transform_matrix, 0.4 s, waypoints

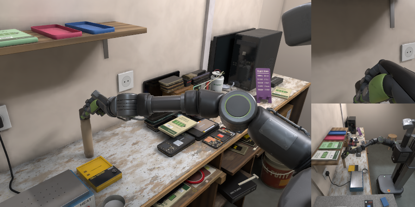R 762 45 953, 57 54 -61, 77 -62 16, 14, tips 14 29 116, 22 41 92, 8 78 118, -12 44 58, -25 42 54. Camera 51 399 1363, 64 -63 -44, -69 -72 2
matrix: 0.292 0.768 0.571 0.762 0.565 -0.620 0.545 0.045 0.772 0.164 -0.615 0.953; gripper: 0.014; thumb: 0.014 0.029 0.116; index: 0.022 0.041 0.092; middle: 0.008 0.078 0.118; ring: -0.012 0.044 0.058; little: -0.025 0.042 0.054

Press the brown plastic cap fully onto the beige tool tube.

matrix: 0.301 0.768 0.565 0.763 0.563 -0.621 0.545 0.045 0.770 0.155 -0.620 0.953; gripper: 0.001; thumb: 0.016 0.043 0.113; index: 0.022 0.038 0.090; middle: 0.008 0.072 0.117; ring: -0.012 0.044 0.057
